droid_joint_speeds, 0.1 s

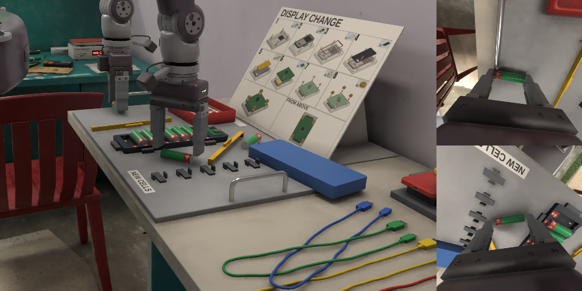R joints -18 33 39 92 -1 17 -25, 399 -81 43, -1 -1 -100, -69 72 0, 74. L joints 17 51 5 122 -3 2 168, 364 282 34, -1 0 -100, 3 -100 0, 64. Torso joints 800. Base. Camera 115 -939 363, 37 87 -33, 92 -38 4

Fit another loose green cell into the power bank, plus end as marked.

[-0.01, 0.09, 0.01, -0.06, 0.00, -0.03, 0.00, 0.21, 0.00, 0.00, 0.01, -0.01, 0.01, 0.00, -0.01, 0.45, 0.000, 0.000, 0.000, 0.00]
